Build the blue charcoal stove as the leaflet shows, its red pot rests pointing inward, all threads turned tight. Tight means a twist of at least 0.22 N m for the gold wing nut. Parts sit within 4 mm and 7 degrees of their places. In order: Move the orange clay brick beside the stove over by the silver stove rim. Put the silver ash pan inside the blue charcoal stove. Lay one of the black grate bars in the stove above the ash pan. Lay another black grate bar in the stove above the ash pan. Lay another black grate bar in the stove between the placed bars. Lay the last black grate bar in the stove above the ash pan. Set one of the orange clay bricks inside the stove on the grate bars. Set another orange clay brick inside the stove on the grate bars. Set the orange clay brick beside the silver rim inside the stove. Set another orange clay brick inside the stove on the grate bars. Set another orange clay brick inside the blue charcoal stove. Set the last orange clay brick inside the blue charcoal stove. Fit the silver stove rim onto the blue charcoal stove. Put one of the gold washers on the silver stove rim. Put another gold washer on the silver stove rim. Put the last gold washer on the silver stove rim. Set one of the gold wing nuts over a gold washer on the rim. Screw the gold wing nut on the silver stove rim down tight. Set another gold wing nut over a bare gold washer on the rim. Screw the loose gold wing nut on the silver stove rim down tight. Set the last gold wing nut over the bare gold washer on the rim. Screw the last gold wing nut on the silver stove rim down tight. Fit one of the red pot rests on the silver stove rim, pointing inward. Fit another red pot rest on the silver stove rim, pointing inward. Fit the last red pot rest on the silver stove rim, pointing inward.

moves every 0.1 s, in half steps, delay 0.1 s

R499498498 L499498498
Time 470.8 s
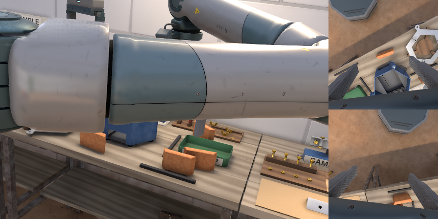C521 R514578425500600500425500566128e562528358 L441562512500600500425500567128e357506516

E490508
E467525
E442543
E431552
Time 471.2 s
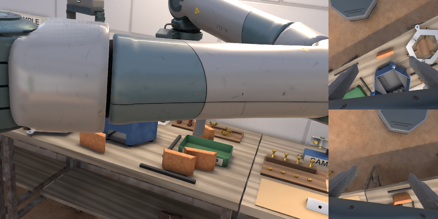C521 R514578425500600500425500566128e562528358 L441562513500600500425500567128e357506516

E442543
hold
hold
hold
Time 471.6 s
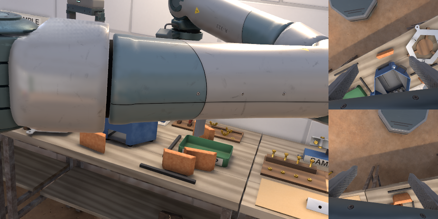C521 R514578425500600500425500566128e562528358 L442562513500600500425500567128e357506516

hold
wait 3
B503501502
B509504508
B519508516
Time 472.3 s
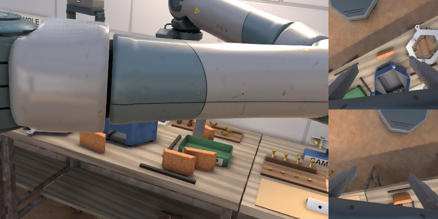C521 R514578426500600500425500566128e562528359 L441562513500600500425500566128e357506517

B528512524
B537516531
B543520537
B548522541
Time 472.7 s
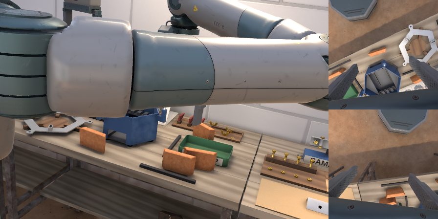C521 R513578444500600500421500561128e565528380 L435562526500600500421500561128e351506525

B551523543
B552524544
B551524544
B549523542
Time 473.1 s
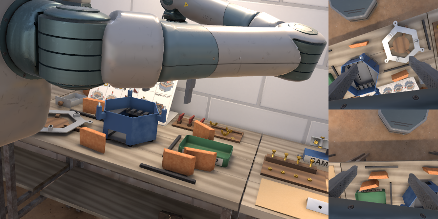C521 R508578480500600500414500551128e568528423 L420562552500600500414500551128e337506539

B545520539
B538517533
B531514527
B523510520
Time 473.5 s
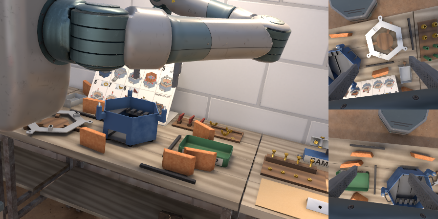C521 R499578512500600499409500541128e565528461 L404563573500600499409500541128e322506551

B513505512
hold
hold
hold
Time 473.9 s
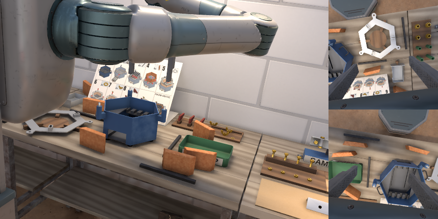C521 R495578522500600499407501537128e563528474 L397563580500600500407500537128e317506554

hold
hold
hold
hold
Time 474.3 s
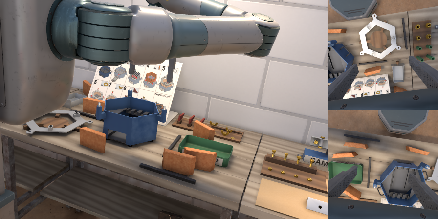C521 R495578521500600500407500537128e563528474 L398562579500600500407500537128e317506554

hold
R488504495500512500460e497488505 L497518505502500499460
R477514498500526500460e491482513 L495546520506500498460
R454528500500548500460e479482529 L491588542509502495460
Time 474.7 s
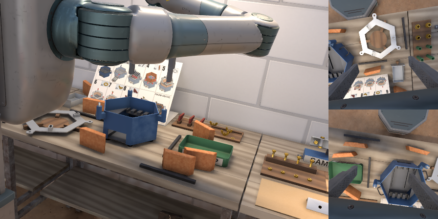C521 R495578521500600500408500538119e563527474 L398563579500600500407500537110e317507554

R436540501500566500460 L487618558513502494460
R419550502500582500461 L484644569515504494469
R411556500500592500500 L483656573517504493500
R406560499500598500500 L484664575519504493500
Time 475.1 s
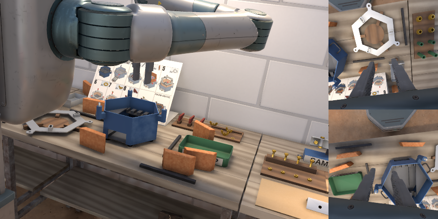C521 R487583522500600500423500564040e559526480 L396579587502600505408500538042e315515554

R404562500502602499500 L484666577521504492500e490580501
R402562498502602501500 L482666578521504492500e498576501
R402560500502602501500 L482664578521504492500
R404562500501602502500 L484660575519504493500
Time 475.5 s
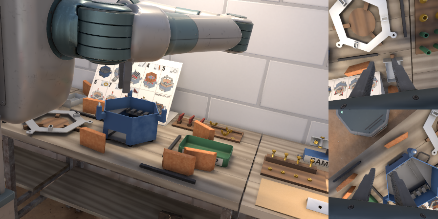C521 R472593522501600500467501594040e550531491 L394605599506599514408500540042e313527555

R406560499501602502500 L486650568517502493500
R415562499501594502500 L490622555515502494500
R425562498502582501500 L492592540
R443578497502560501500 L496554522
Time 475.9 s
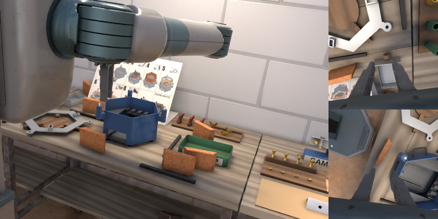C521 R457603523500600500520500598040e539538500 L392629611510597522409500541042e314539555

R464592498500540500500e470566511 L498526509506500498500
R482594497e482562501
R493582498e492552494 Le504500505
R499554498e498534494
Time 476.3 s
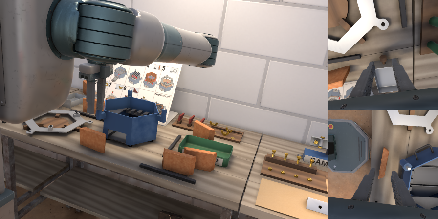C521 R450616523500600500546500589040e532548503 L391636614511596525409500542042e314543554

hold
R501510498
L501498498
hold
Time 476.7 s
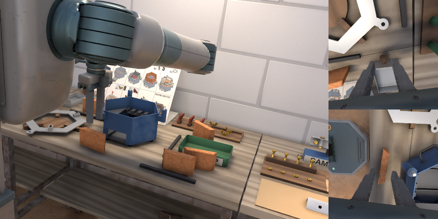C521 R450623523500600500547500588040e532552502 L391636614512596525409500542042e314542555

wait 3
R501498496 L501496496
R500496494 L503494495
hold
hold
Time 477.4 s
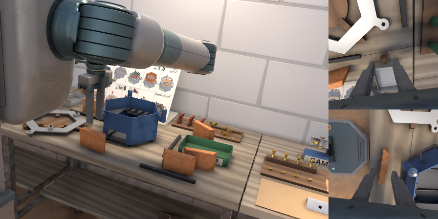C521 R450623523500600500547500588040e532552502 L391636614512596525409500542042e315542555

hold
hold
R502518499502502501500
R501538502
R501562502
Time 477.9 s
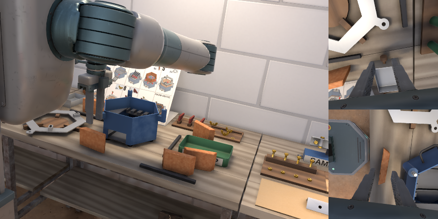C521 R450624523500600500547500588040e532552502 L391636614512596525409500542042e315542555

R499570504
R501562502
R500548500
R499528498
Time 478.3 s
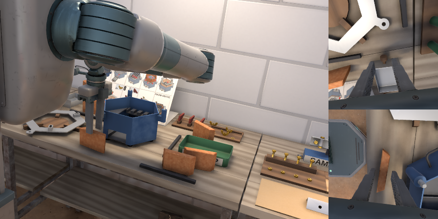C521 R450634524500600500548500588040e531559501 L391636614512596525409500542042e315542555

hold
R501504498
hold
hold
R501498498500500500460
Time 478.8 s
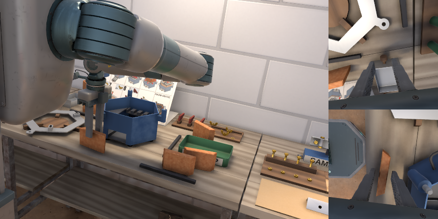C521 R449637524500600501548500588040e531561500 L391636614512596525409500542042e315542555

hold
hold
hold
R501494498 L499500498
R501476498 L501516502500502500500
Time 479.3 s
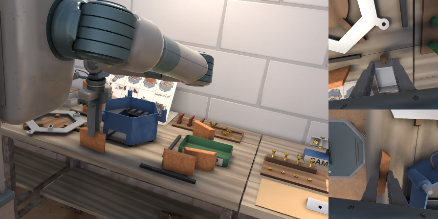C521 R449637524500600500548500588020e531561500 L391636614512596525409500542042e315542555

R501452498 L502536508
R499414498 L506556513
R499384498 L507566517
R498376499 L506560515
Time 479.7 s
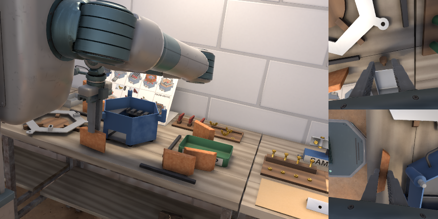C521 R449632524500600501548500588020e531558501 L391640615512596525409500542042e316544555

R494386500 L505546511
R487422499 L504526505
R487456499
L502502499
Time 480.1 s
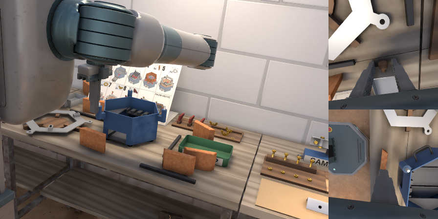C521 R448613524499600501548500588000e531547504 L392649617512596525409500542042e320549556

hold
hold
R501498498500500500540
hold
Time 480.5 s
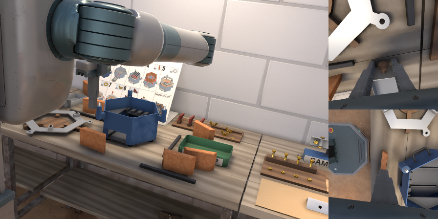C521 R447612524500600500548500588000e530546505 L392650617512596525409500542042e320549556

hold
hold
hold
R503512497 L501484498
R505532496 L501464498
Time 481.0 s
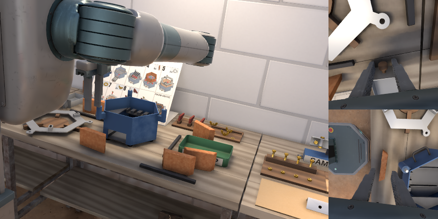C521 R447612524500600500548500588040e530546505 L392650617512596525409500542042e320549556

R509562495500498500500 L499440496
R513592494 L498422492
R513604494 L496426485
R509604495 L493446475
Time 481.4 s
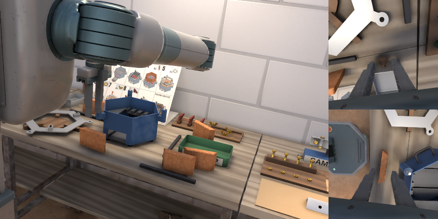C521 R448620524500600500547500588040e531551503 L392643617512596525409500542042e318546556

R507584496 L493470475
R503564497
R501540498
hold
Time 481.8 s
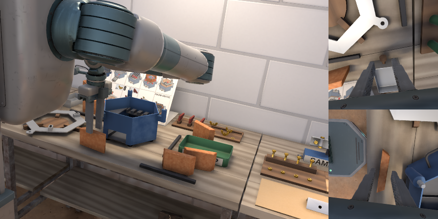C521 R450634524500600500547500588040e531560500 L391636614512596525409500543042e314543555

hold
hold
hold
R501498498500500500460
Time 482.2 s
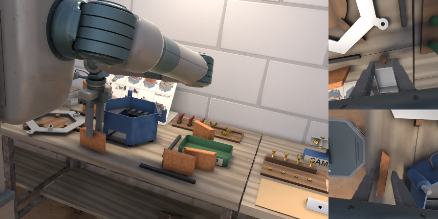C521 R450637524500600500547500588040e531562500 L391636614512596525409500542042e314543555

hold
hold
hold
hold
R501486498 L502508501
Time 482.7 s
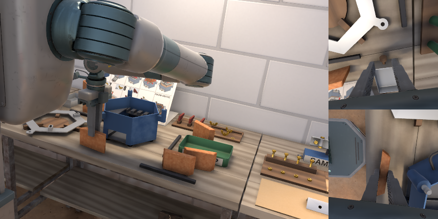C521 R450637524500600500547500588020e531562500 L391636614512596525409500542042e314543555

R501464498 L504526505
R499430498 L507546510
R499396498 L508562514
R499378498 L508562514
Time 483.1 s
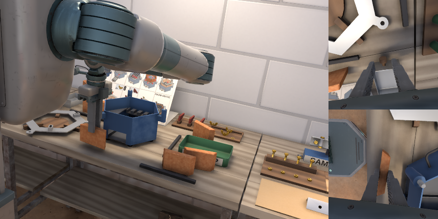C521 R450631524500600500547500588020e531560500 L392641615512596525409500543042e316544555

R497378497 L506550513
R489406499 L504532507
R476446505
R459494509
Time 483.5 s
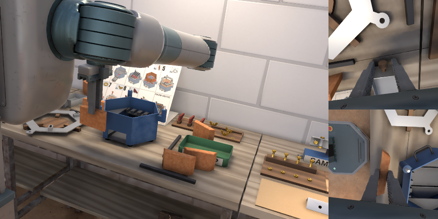C521 R448614524500600500547500588020e531548504 L392649617512596525409500542042e320549556

R442538516e443520528
R427570520
R419588523 L501498498
R425586521
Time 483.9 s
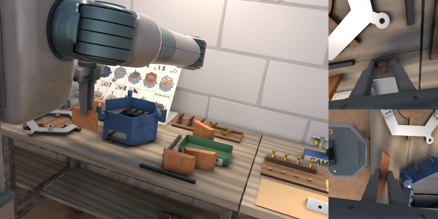C521 R440620527500600500547500588020e524550508 L392649617512596525409500542042e320550556

R438570517
R459548509
R476524505
hold
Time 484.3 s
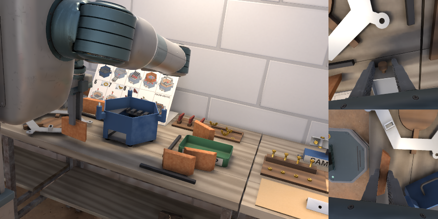C521 R430631530500600500547500588020e513558511 L392649617512596525409500542042e320550556

R498500499
hold
hold
R501506498
R501516498
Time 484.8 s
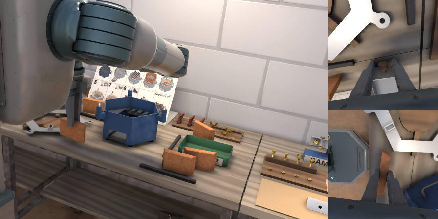C521 R429632530500600500547500588020e512559511 L392649617512596525409500542042e320550556

R501526498
R501528498
hold
hold
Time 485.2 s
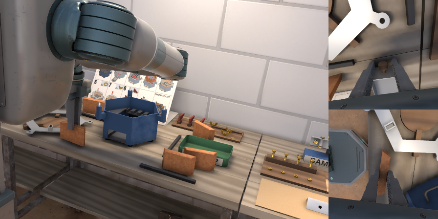C521 R429636530500600500547500588020e512561510 L392649617512596525409500542042e320550556

hold
hold
R501500498500498500520 L501498498500500500460
L501498498500500500460
L501498498500500500460
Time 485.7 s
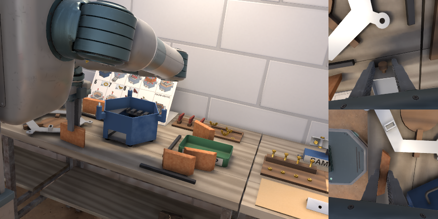C521 R429637530500600500547500588037e512562510 L392649617512596525409500542027e320550556

R501498498500500500500 L501496498500500500490
R501494498 L501492498500500500490
R501476498 L501472498500500500490
R505454495 L503444495
